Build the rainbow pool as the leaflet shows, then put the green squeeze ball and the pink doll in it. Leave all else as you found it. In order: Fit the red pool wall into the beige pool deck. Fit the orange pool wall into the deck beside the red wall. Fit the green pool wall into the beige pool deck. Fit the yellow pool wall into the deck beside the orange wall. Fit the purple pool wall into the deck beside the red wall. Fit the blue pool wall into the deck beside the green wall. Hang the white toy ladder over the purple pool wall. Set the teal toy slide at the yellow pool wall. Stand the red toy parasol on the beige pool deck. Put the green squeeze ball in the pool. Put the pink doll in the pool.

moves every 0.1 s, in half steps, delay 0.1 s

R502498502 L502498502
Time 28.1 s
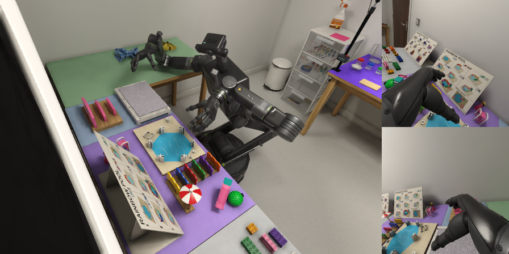C545 R453659521527553419414475455096t515488623i521606624m504606625r487607622l472604602e471702620 L513655422416553487490510599096t515512623i521394624m504394625r487393622l472396602e615652412

R502494502 L502494502
R504486501e504490500 L504486501e504484503
R504476503e508480499 L504476503498500502500e511470507
R506466503498500502500e514470500 L506466503e513454510
R504460503e516462500 L506462503e513444510
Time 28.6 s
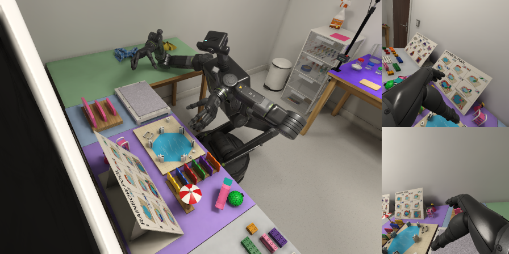C545 R454655521526552419414474455096t515488623i521606624m504606625r487607622l472604602e473698620 L514650422415552486490510599096t515512623i521394624m504394625r487393622l472396602e616647414

R502452502e518454500 L504454501e514432512
R502448502e516448498 L502448502e514426514
R502446502e514448496 L502444502e514426516
R502452502e514454496 L502452502e512434513
R500456502e516454498 L502454502e509436511
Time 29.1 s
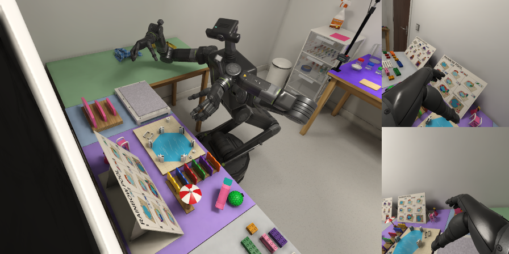C545 R454642522526552419414474455096t515488623i521606624m504606625r487607622l472604602e477685620 L515637422416552486490510599096t515512623i521394624m504394625r487393622l472396602e620629417

R500456502500500502500e516452500 L500454502500500502500e509436511
R502458502e516454500 L502456502e507438509
R502458500e516456498 L502458502e507440509
R500454500e514454498 L502456502e505438509
R500458502e514454500 L500458502e505440509
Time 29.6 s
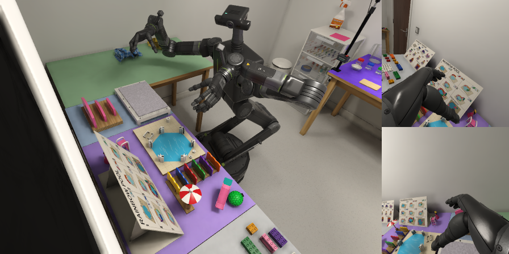C545 R454631521526553419415473455096t515488623i521606624m504606625r487607622l472604602e481673619 L515626422415551486490510599096t515512623i521394624m504394625r487393622l472396602e622612420

R500456502e514454498 L500456502e505442509
R500458502e512456499 L500456500e503444508
R500460502e512458499 L500458500e503446506
R500458500e512456497 L500456502500500498500e503446506
R500458500e510456497 L502456502e503446506
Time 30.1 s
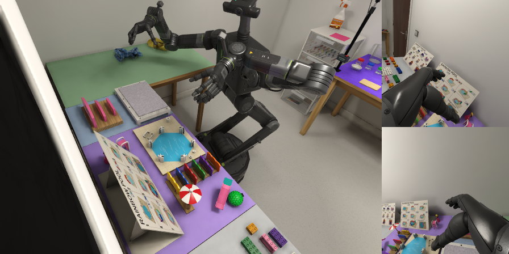C545 R454620521526553419415473455096t515488623i521606624m504606625r487607622l472604602e484661619 L514615422415551486490510599096t515512623i521394624m504394625r487393622l472396602e623598422

R500458502e510454499 L500458502e503446506
R500458502e510456499 L500458500e503448506
R500458502500500498500e510456497 L500458500e501450506
R500458500e508456497 L500458500e500450504
R500458500e508456497 L498456502e500448504
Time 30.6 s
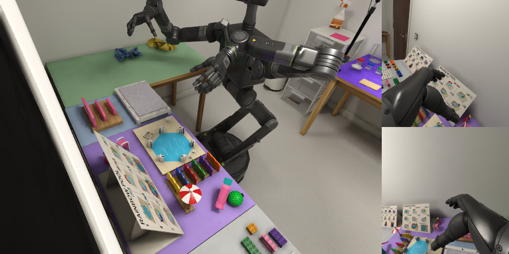C545 R454609521527552419415474455096t515488623i521606624m504606625r487607622l472604602e487649618 L514604422416552486490510599096t515512623i521394624m504394625r487393622l472396602e624584423

R500458500e508456497 L498456502e500450504
R498458502e506458497 L500458502e500452502
R498458502e505458495 L500458500e500454502
R500458502e505458495 L500456500e500454502
R500456500e503456496 L500456500e500452502
